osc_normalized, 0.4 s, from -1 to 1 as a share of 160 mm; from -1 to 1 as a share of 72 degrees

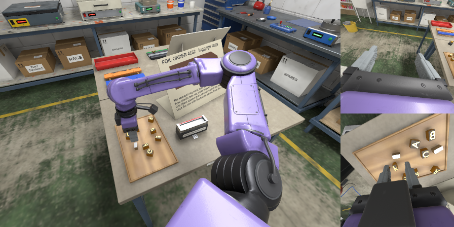R 450 -252 966, 0 0 -100, 80 -60 -1, 38. L 423 334 1235, 89 -29 -34, -35 -93 -12, 94. Base. Head -50 46. Camera 104 -61 1457, 45 -54 -71, -77 -64 0

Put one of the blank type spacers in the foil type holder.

[-0.001, -0.002, -0.008, 0.000, 0.000, 0.000, 0.20, 0.000, 0.000, 0.000, 0.000, 0.000, 0.000, -1.00, 0.000, 0.000, 0.000, 0.000, 0.000]
